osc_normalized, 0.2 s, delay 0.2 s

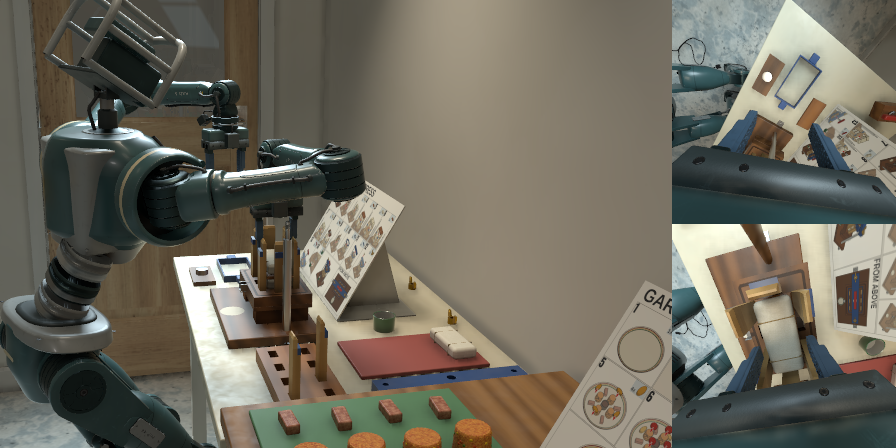R 356 -116 171, 2 2 -100, 93 -37 1, 61. L 407 191 271, 0 0 -100, 100 -4 0, 72. Base. Camera -561 -1476 658, 60 76 -26, 79 -62 3

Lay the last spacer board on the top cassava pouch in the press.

[0.134, -0.243, 0.050, -0.003, 0.010, -0.001, -0.23, 0.125, -0.085, -0.248, 0.007, -0.006, -0.069, -0.31, 0.000, 0.000, 0.000]
